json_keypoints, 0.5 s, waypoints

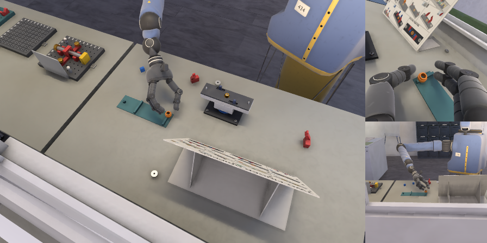R 806 -143 914, 38 81 -45, 92 -27 29, 44, tips 0 -36 177, 15 30 178, -15 30 178. Base. Camera 1088 376 1746, -29 -44 -85, -77 64 -6
{"arm": {"points": [760.5, -240.6, 968.0, 776.6, -134.9, 904.9, 835.0, -151.8, 923.5], "thumb": [0.0, -36.2, 177.0], "index": [15.2, 29.8, 178.1], "middle": [-15.2, 29.9, 178.1]}, "base": [0.0, 0.0, 0.000]}

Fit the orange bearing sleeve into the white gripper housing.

{"arm": {"points": [759.2, -244.2, 949.6, 780.5, -135.1, 896.3, 831.8, -151.6, 912.6], "thumb": [0.0, -31.3, 175.8], "index": [15.2, 27.2, 177.9], "middle": [-15.2, 27.2, 177.8]}}
